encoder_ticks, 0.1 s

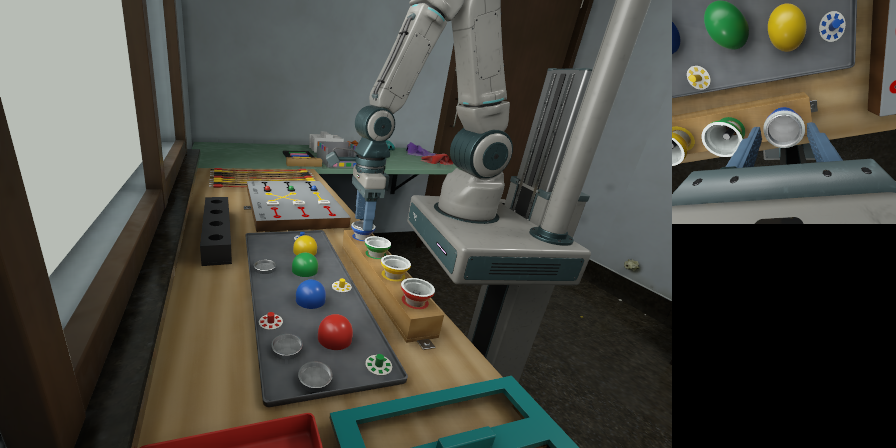R joints -8 13 4 144 -3 23 9, 345 57 97, -1 0 -100, 9 -100 0, 60. Torso joints 497. Camera 525 828 408, -13 -91 -39, -99 11 8
1962,2196,2093,3691,2017,2311,2151,60,497

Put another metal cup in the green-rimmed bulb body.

1963,2175,2098,3654,2024,2369,2147,60,497
